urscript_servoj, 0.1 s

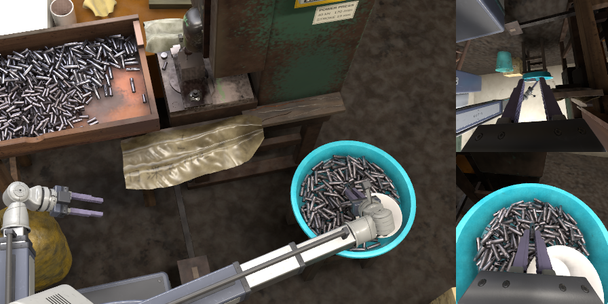R joints 79 140 140 43 -82 98, 337 -842 484, 68 -1 -73, -1 -100 0, 11. L joints -6 2 10 60 -93 -91, 427 -76 541, -14 -86 -50, 99 -16 0, 32. Torso joints 170. Camera -308 -213 2331, 42 -14 -90, -23 -97 4
servoj([1.3863, 0.140, 0.140, 0.7418, -1.4347, 1.7165]) # right
rq_move(221) # right
servoj([-0.1017, 0.002, 0.010, 1.0499, -1.6216, -1.5964]) # left
rq_move(154) # left
set_torso([0.170])

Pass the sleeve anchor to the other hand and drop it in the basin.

servoj([1.3851, 0.140, 0.140, 0.7396, -1.4344, 1.7177]) # right
rq_move(255) # right
set_torso([0.168])
